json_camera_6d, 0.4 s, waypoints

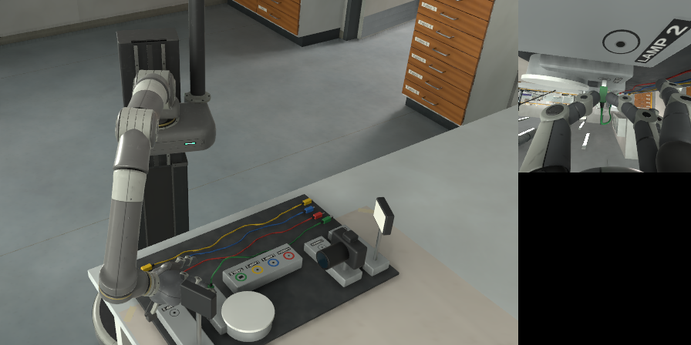R -145 310 1661, 68 19 71, -60 -43 68, 9, tips 0 -20 175, 30 95 176, 0 12 178, -30 95 176. Base. Camera 1285, 4 -82 -57
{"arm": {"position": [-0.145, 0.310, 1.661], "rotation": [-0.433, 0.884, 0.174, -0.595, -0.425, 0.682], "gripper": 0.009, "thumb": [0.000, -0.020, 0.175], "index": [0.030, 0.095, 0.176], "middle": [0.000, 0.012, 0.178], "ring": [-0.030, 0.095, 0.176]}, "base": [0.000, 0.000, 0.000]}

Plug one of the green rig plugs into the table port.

{"arm": {"position": [-0.145, 0.315, 1.664], "rotation": [-0.433, 0.884, 0.173, -0.594, -0.425, 0.683], "gripper": 0.000, "thumb": [0.000, -0.010, 0.172], "index": [0.030, 0.095, 0.176], "middle": [0.000, -0.003, 0.171], "ring": [-0.030, 0.095, 0.176]}, "base": [0.000, 0.000, 0.000]}
